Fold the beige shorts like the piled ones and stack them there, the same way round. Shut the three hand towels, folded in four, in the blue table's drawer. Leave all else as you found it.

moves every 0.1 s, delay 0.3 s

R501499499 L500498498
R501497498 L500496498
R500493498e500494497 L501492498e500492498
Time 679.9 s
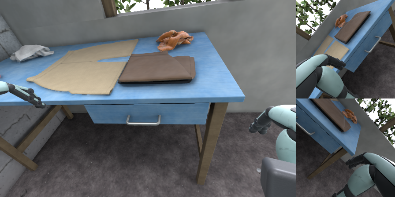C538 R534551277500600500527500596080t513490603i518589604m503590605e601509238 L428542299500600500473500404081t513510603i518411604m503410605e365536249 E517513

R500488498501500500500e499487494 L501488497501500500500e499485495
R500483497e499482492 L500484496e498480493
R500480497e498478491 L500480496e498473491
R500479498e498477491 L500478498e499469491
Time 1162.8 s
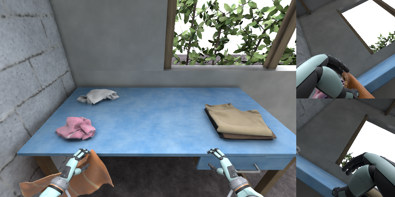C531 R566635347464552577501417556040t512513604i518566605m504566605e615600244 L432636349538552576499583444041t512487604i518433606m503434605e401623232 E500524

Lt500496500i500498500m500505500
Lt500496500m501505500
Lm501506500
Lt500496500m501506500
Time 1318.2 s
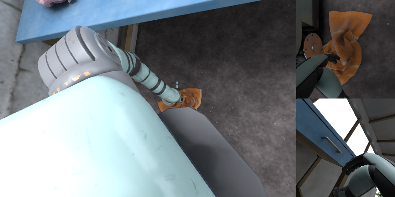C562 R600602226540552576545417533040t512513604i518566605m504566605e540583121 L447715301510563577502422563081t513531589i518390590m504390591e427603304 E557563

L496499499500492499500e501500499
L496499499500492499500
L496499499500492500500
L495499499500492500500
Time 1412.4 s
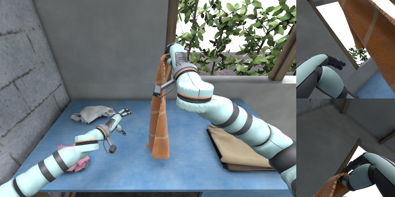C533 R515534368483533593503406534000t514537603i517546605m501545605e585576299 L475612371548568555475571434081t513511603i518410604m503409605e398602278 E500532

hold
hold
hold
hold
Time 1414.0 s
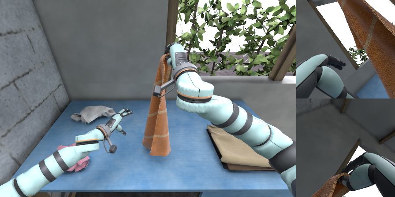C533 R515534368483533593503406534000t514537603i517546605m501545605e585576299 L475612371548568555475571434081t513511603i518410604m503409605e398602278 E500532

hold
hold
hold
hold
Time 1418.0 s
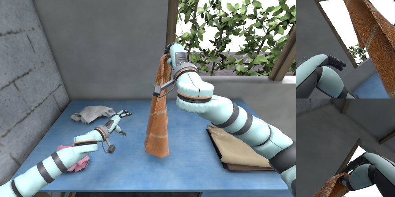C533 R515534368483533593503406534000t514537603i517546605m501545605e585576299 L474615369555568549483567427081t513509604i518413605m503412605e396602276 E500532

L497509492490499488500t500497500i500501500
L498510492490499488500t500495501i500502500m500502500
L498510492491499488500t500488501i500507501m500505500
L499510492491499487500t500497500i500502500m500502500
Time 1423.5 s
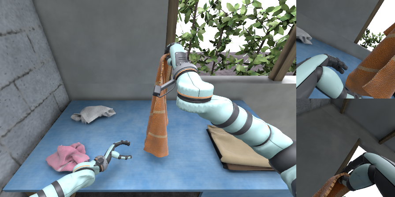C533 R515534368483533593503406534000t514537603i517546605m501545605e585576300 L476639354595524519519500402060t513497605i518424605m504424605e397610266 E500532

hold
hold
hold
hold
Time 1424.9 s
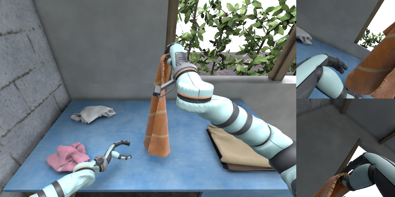C533 R515534368483533593503406534000t514537603i517546605m501545605e585576300 L476639354595524519519500402060t513497605i518424605m504424605e397610266 E500532

L525497498500506497500m500502500
L523498498501506497500i500501500m499500500
L520498499501506498500t500495500i500504500m500502500
L518498499500505499500t500499500i500501500m500501500
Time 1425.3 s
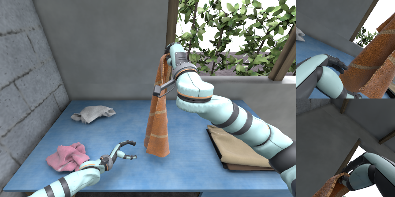C533 R515534368483533593503406534000t514537603i517546605m501545605e585576300 L485638353597520511512499401059t513496605i518425605m504425605e401608273 E500532

L517499499t500494500i500504500m500503500
L516500499t500501500i500500501m500501500
L515500499m500501500
L514500499t500501500i500499500
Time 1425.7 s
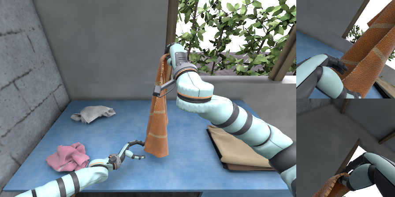C533 R515534368483533593503406534000t514537603i517546605m501545605e585576299 L494638352598518504504500400055t513494605i518427605m503426605e405607278 E500532

L513501500
L510502500m500501500
L507501500
L504500500
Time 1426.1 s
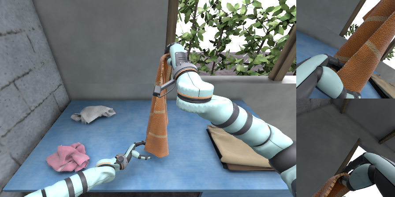C533 R515534368483533593503406534000t514537603i517546605m501545605e585576300 L501639353598518504504499400054t513494605i518428606m503427605e410609279 E500532

hold
hold
hold
hold
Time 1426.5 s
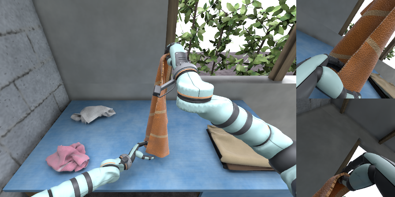C533 R515534368483533593503406534000t514537603i517546605m501545605e585576299 L503640353598518504504499400053t513494605i518428605m503428605e412610279 E500532

Lt500498500i500502500m500502500
Lt500495500i500505500m500505500
Li500505500
Lt500495500i500505500m500505500
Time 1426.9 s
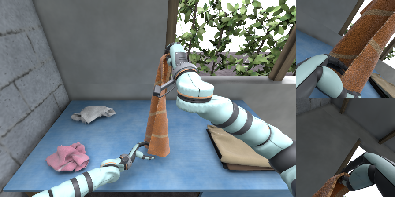C533 R515534368483533593503406534000t514537603i517546605m501545605e585576299 L503640353598518504504499400053t513494605i518428605m503428605e412610279 E500532

Lt500496500i500505500m500504500
Li500503500m500501500
Lt501483497i500511498m500506498
Lt500499500i500501500m500501500
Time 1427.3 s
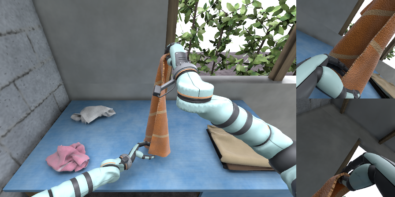C533 R515534368483533593503406534000t514537603i517546605m501545605e585576299 L503640353598518504504499400043t513489605i518433605m503433605e412610279 E500532

Lt501487498i500509499m500506499
Lt499503501i500499501m500500501
Lt499498501i500503501m500504501
Lt499503501i500499501m500502501
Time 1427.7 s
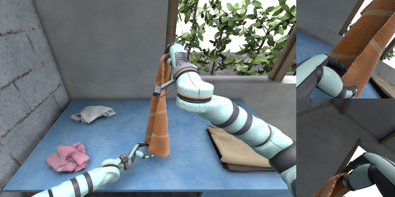C533 R515534368483533593503406534000t514537603i517546605m501545605e585576299 L503640353598518504504499400029t513480604i518440605m503437605e412610279 E500532

Lt501484496i500511498m500506499
Lt500499500i500501500m500503500
Lt500499500i500502500m500502500
Lt499501502i500501501m500504501
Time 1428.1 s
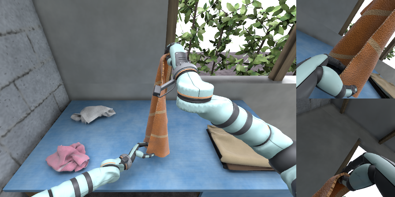C533 R515534368483533593503406534000t514537603i517546605m501545605e585576299 L503640353598518504504499400026t513479605i518442606m503440605e412610279 E500532

Lm500505500
Lt500501500i500501500m500501500
Lt501491497i500508498m500504498
Lt500497500i500503500m500502500
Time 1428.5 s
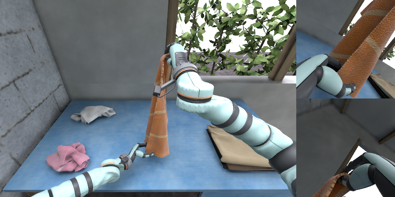C533 R515534368483533593503406534000t514537603i517546605m501545605e585576299 L503640353598518504504499400017t513475605i518446606m503445606e412610279 E500532

Lt500496500i500505500m500505500
Li500503501
Lt500497500i500505500m500505500
Lt500496500i500506500m500505500
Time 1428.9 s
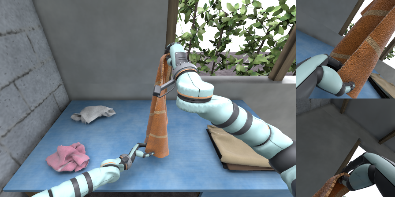C533 R515534368483533593503406534000t514537603i517546605m501545605e585576299 L503640353598518504504499400007t513470604i518451605m503448605e412610279 E500532

Li500506499m500505500
Lt500495500i500507498m500505500
Li500507498m500506500
Lt500497499m500507499
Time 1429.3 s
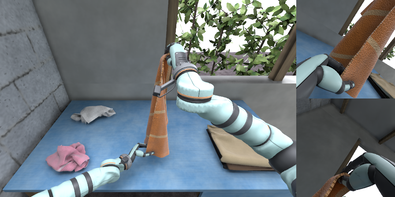C533 R515534368483533593503406534000t514537603i517546605m501545605e585576299 L503640353598518504504499400003t513469605i518455606m503453606e412610279 E500532

Lt500494498i499503499
Lt502476491i497514494m501509495
Lt504460480i496523488m501513492
Lt507453470i495528482m502516489
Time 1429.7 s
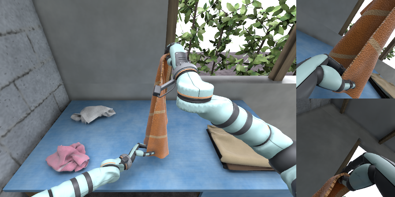C533 R515534368483533593503406534000t514537603i517546605m501545605e585576299 L503640353598518504504499400002t513471606i519457606m503456607e412610279 E500532

Lt506453470
hold
hold
hold
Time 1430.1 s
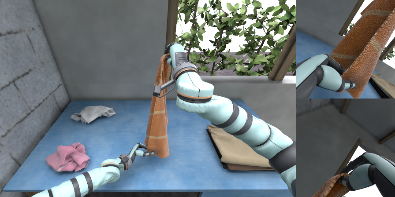C533 R515534368483533593503406534000t514537603i517546605m501545605e585576299 L503640353598518504504499400000t513469606i518459605m504456607e412610279 E500532

hold
hold
hold
hold
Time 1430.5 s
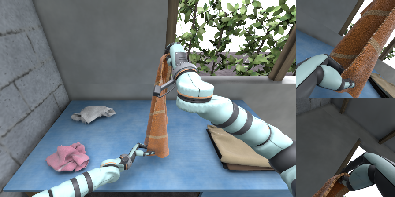C533 R515534368483533593503406534000t514537603i517546605m501545605e585576299 L503640353598518504504500400000t513468606i518458605m503456607e412610279 E500532

hold
R502500498499500500500 L497497499502499501500
R505501497 L492496499504498504500
R507503496498499500500 L487495499505497506500
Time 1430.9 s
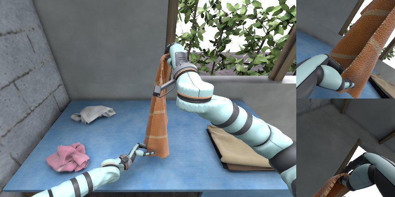C533 R515534368483533593503406534000t514537603i517546605m501545605e585576299 L503640353598518504504500400000t513468606i518458605m503456607e412610279 E500532

R509505495498498501500 L483494499507496508500
R510506495498498501500 L482493499508496509500
R510506496498499500500e512499494 L482493499508496509500
R510506496498499500500 L482492499508496509500i496529481
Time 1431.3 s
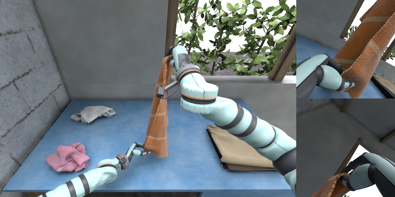C533 R518536367482535592503407537000t514537603i517546605m501545605e588577297 L498639353596526510508508401000t513468606i518458605m503456607e410613274 E500532

R511507496497499501500 L482492500508496508500
R510508496497498501500 L482491500508496508500
R510508497498498501500 L482490500508496509500
R510508496498499501500 L482490499508495509500
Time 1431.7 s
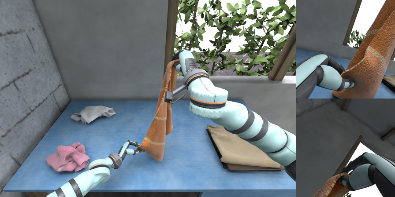C533 R522540365480539590503408540000t514537603i517546605m501545605e594577294 L489636354591537519512521403000t513468606i518458605m502456607e407616267 E500532

R510508496498499500500 L483490499508495509500
R511508496497499500500 L483490499507496509500
R511508496497498501500 L482489500507496508500
R511509497497498501500 L482488500508496508500
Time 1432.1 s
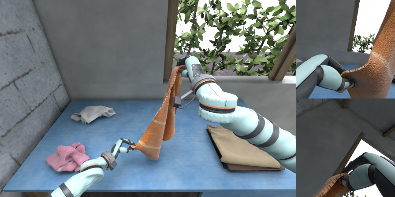C533 R527544364477541588503410543000t514537603i517546605m501545605e599579290 L481633355583546531514535407000t513468606i518458605m502456607e405618260 E500532

R511510497497498500500e514497489 L481487500508496509500
R512510497497498500500e514497489 L481486500508496509500
R512510496497499501500e513499488 L482486499508496509500
R512510496497499501500e512500488 L481486499508496509500
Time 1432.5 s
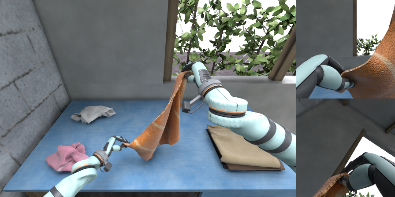C533 R532549363474545585502412547000t514537603i517546605m501545605e605579285 L472629356574553541514547413000t513468606i518458605m502456607e403619256 E500532

R512510497497498500500 L481484500508496509500
R511512497497498500500 L482484500508496508500
R511512497497498501500 L483482500508496508500
R510512497497498501500 L483482500508496509500e495498496
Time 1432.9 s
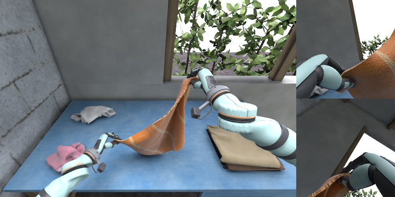C533 R537555362471549583502414551000t514537603i517546605m501545605e610579280 L463623356564557552512559420000t513468605i518458605m502456607e401619252 E500532

R509513497497499500500 L484482500508496509500e495498497
R509514497497499500500 L485482500508495509500e497499497
R508514496497498501500 L487481500508495509500
R507515496 L488480500507497507500
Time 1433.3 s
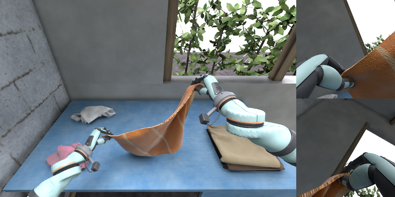C533 R541561361469552580501417555000t514537603i517546605m501545605e614579274 L456615357553558562508570429000t513468605i518458605m502456607e398618250 E500532

R506516496 L489480500505498505500
R505518497499500500500 L490478500504498503500
R504520497 L490476500503498503500
R504521496e501511489 L491475500503499503500
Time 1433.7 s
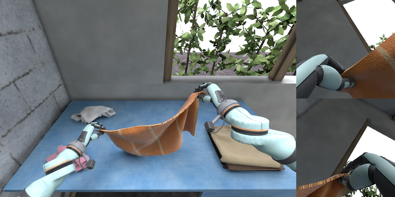C533 R545569360467554578501418557000t514537603i517546605m501545605e616582269 L450607358543557571503577436000t513468605i518458606m502456607e396616250 E500532

R504522496e500511489 L491474500503499503500
R504523496 L492472500503499503500
R503523496 L493473500503499503500
R502518496 L495479500502499502500
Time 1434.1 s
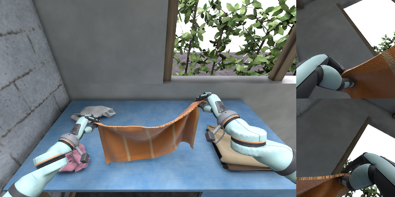C533 R547579359467554577501418558000t514537603i517546605m501545605e617588264 L445597359538555574501580440000t513467605i518458606m502456607e391612252 E500532

R501511497 L498485499501499501500
R501505498 L499492499501499501500
R500500499
L500498499
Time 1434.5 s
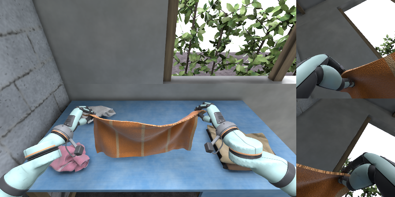C533 R548587358467554577501418558000t514537603i517546605m501545605e615594260 L443588359535554576499581442000t513467605i518458606m502456607e388608255 E500532

hold
hold
hold
hold
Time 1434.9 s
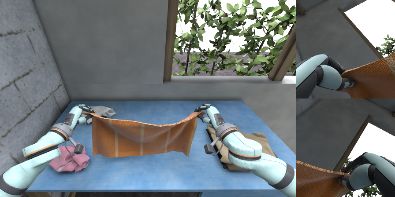C533 R548588358467554577501418558000t514537603i517546605m501545605e615594260 L443587359535554576499582442000t513467605i518458606m502456607e388608256 E500532

hold
hold
hold
hold
